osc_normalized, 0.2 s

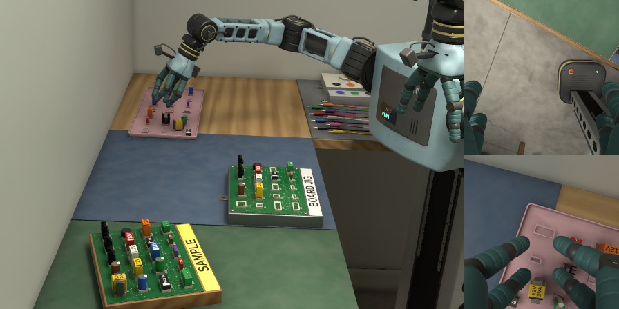R 530 -514 101, 49 -7 -87, -16 -99 -1, 22, tips 19 -19 131, 19 19 131, -19 19 131, -19 -19 131. L 402 402 355, 0 0 -100, 0 -100 0, 112, tips 19 66 131, 19 -66 131, -19 -66 131, -19 66 131. Base. Camera 1200 1217 755, -42 -81 -40, -90 44 5

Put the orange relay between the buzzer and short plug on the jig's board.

[0.019, -0.280, -0.057, 0.000, 0.000, -0.181, 0.61, 0.000, 0.000, 0.000, 0.000, 0.000, 0.000, 0.000, 0.000, 0.000, 0.000, 0.000, 0.000, 0.000, 0.000, 0.000, 0.000, 0.000, 0.000, -1.00, 0.000, 0.000, 0.000, 0.000, 0.000, 0.000, 0.000, 0.000, 0.000, 0.000, 0.000, 0.000, 0.000, 0.000, 0.000]
